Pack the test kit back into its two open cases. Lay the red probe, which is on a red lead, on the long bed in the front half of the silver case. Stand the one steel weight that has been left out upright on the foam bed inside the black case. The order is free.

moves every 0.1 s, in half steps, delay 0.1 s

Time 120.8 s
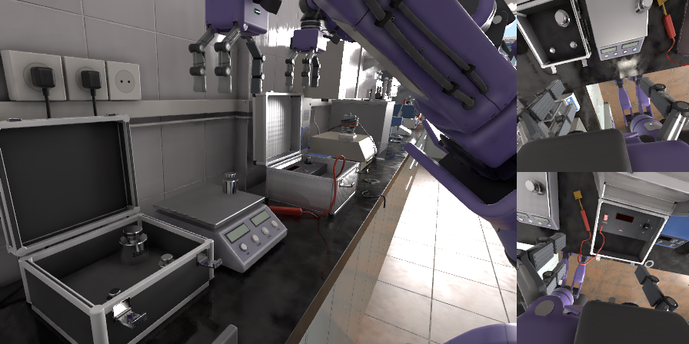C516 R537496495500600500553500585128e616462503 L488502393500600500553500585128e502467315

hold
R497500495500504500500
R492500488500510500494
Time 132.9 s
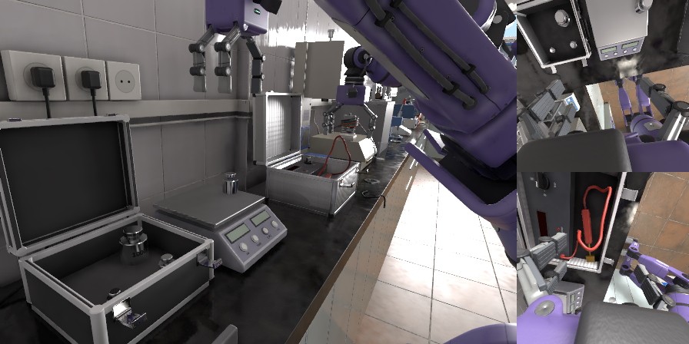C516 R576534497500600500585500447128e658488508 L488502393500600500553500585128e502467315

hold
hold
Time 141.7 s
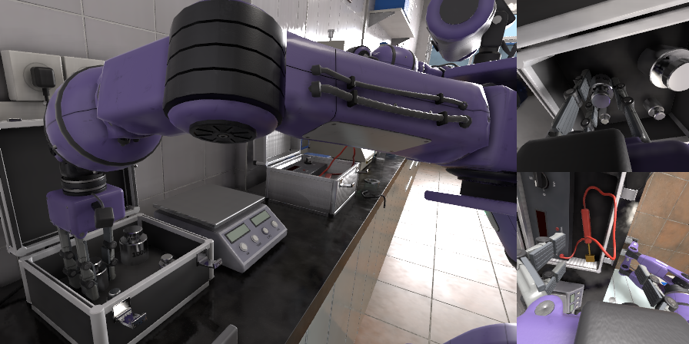C516 R576534497500600500585500447128e658488508 L427583366500600500553500585034e491498315

hold
hold
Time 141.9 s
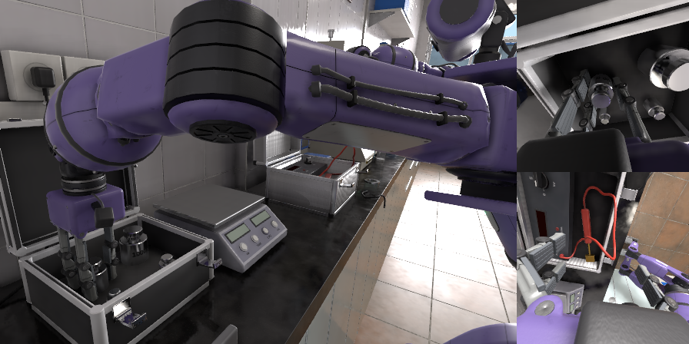C516 R576534497500600500585500447128e658488508 L427583366500600500553500585047e491498315

hold
hold
L500496500
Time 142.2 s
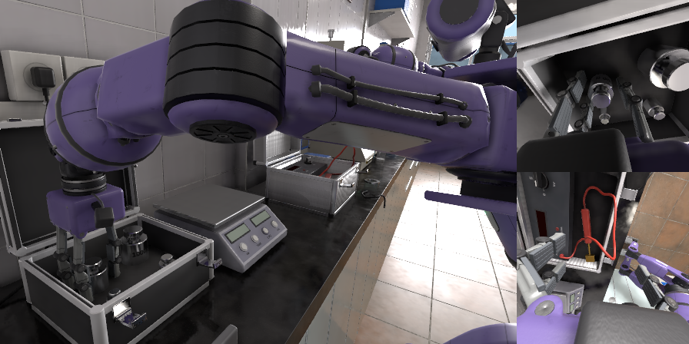C516 R576534497500600500585500447128e658488508 L427583366500600500553500585054e491498315

L500484500
L500468500
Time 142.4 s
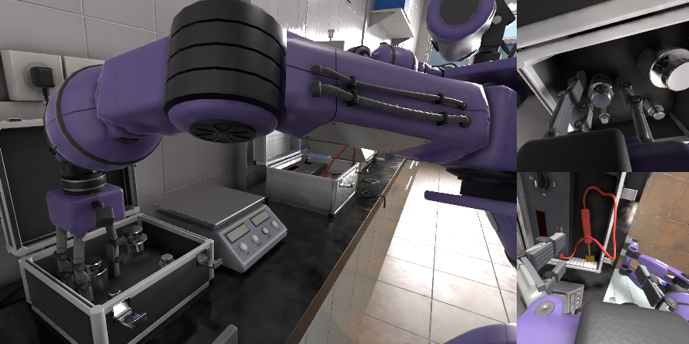C516 R576534497500600500585500447128e658488508 L427583366500600500553500585054e491498315

L500446500
L500426500500500500513
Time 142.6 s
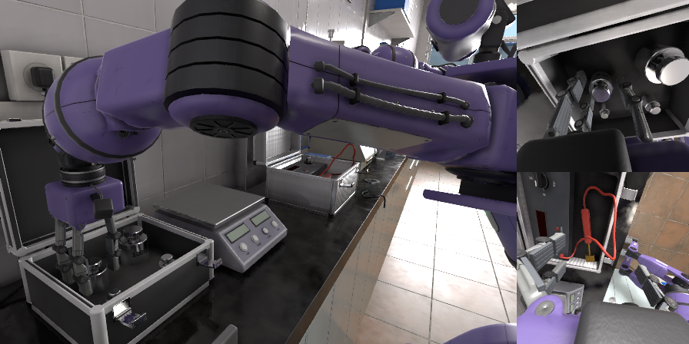C516 R576534497500600500585500447128e658488508 L427578366500600501553500585054e491497315

L503412501
L508408502499500498540
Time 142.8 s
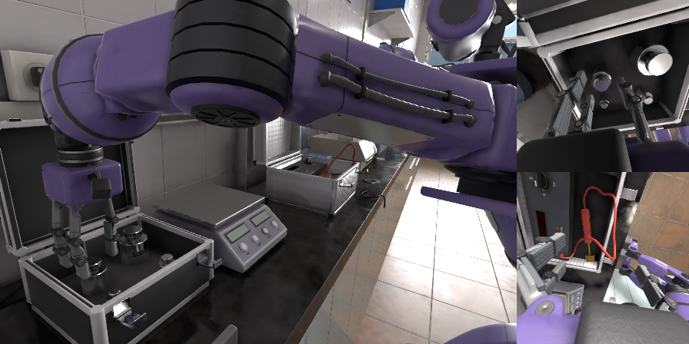C516 R576534497500600500585500447128e658488508 L427569366500600501553500585054e492494314

L524414500
L540420502500500500540e521468474
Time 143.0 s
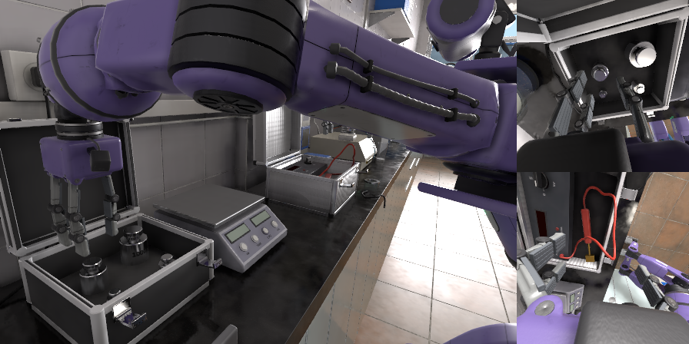C516 R576534497500600500585500447128e658488508 L429559366500600500553500585056e493491313

L552432501500500500540e521470471
L553444500499500498540
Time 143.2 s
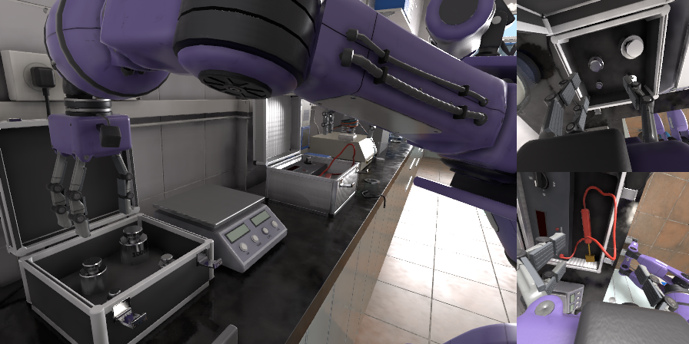C516 R576534497501600500585499447128e658488508 L434550366499600501553500585087e496488310

L542460501499500498535
L527476501
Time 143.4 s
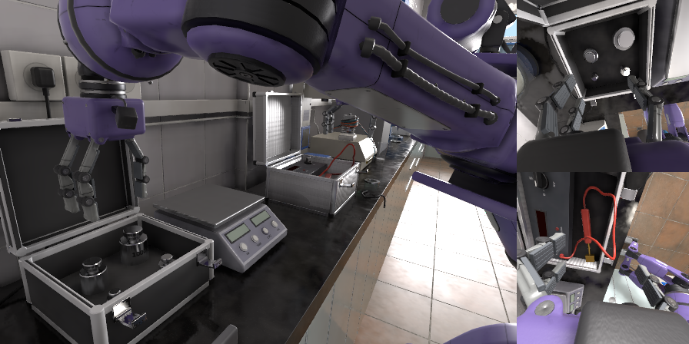C516 R576534497500600500585500447128e658488508 L440545366499600500553500585096e498485306

L514490500
hold
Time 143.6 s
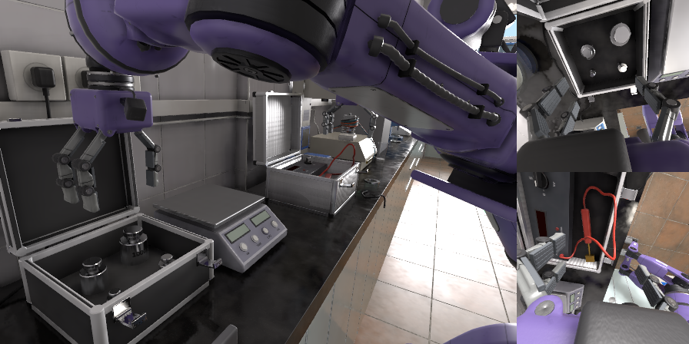C516 R576534497501600500585500447128e658488508 L442543366500600500553500585124e499485304

hold
hold
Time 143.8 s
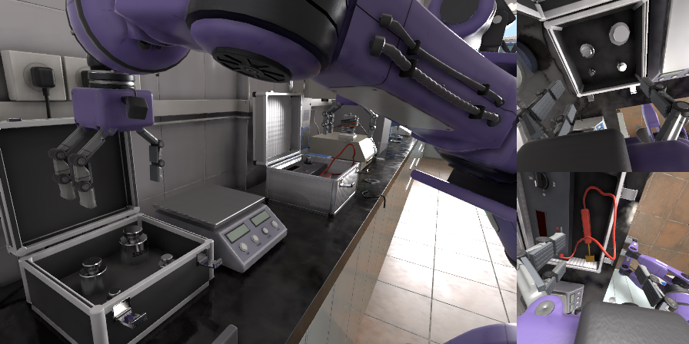C516 R576534497500600500585500447128e658488508 L442542366500600500553500585128e499485304

hold
hold
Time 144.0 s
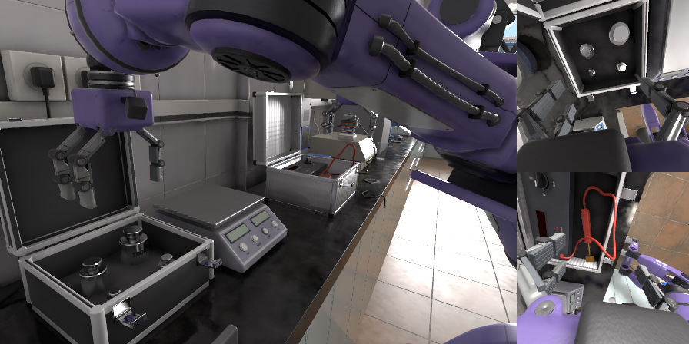C516 R576534497500600500585500447128e658488508 L442542366500600500553500585128e499485304

hold
hold
